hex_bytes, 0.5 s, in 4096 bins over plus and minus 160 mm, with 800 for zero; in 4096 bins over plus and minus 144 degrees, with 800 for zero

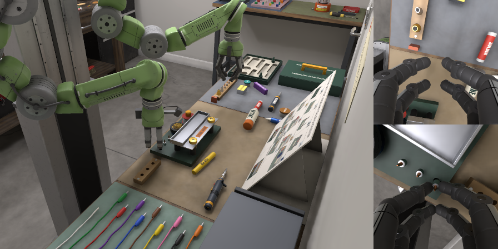R -103 647 856, -1 100 5, 6 5 -100, 5, tips 18 -10 147, 18 11 147, -18 6 147, -18 -7 146. L 170 557 1177, 0 100 0, 96 0 -28, 14, tips 18 15 147, 18 -15 147, -18 -15 147, -18 15 147. Base. Camera 1551, 0 56 83, 100 -1 0

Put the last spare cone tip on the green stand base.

7FD80C89C80C7FF800FFF800800800800800800800800800800800800800800800800800800E21800800800800800800800800800800800800800800800
